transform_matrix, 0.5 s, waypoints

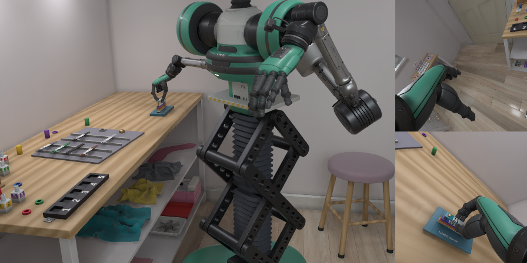R -115 -752 76, 2 -3 -100, 63 -77 4, 9, tips 15 34 124, 24 58 125, 7 58 125, -10 43 56, -22 42 51. L 321 404 333, 0 0 -100, -100 0 0, 96, tips 15 12 123, 21 -106 124, 4 -106 125, -13 -107 122, -28 -104 102. Base. Camera 1012 1027 576, -58 -75 -31, -79 62 -4
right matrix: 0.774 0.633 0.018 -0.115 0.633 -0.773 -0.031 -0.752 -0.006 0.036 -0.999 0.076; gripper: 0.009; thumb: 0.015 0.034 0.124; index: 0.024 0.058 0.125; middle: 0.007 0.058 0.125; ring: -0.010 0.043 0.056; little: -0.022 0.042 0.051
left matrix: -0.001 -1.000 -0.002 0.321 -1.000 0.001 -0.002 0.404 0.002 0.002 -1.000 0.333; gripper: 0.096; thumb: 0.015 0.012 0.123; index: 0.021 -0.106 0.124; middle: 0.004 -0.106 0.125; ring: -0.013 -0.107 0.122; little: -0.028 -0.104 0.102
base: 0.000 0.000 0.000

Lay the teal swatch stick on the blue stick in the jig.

right matrix: 0.774 0.633 0.018 -0.115 0.633 -0.774 -0.031 -0.752 -0.006 0.036 -0.999 0.072; gripper: 0.000; thumb: 0.016 0.050 0.119; index: 0.022 0.051 0.122; middle: 0.006 0.049 0.121; ring: -0.011 0.043 0.056; little: -0.021 0.041 0.051
left matrix: -0.001 -1.000 -0.002 0.322 -1.000 0.001 -0.002 0.404 0.002 0.002 -1.000 0.333
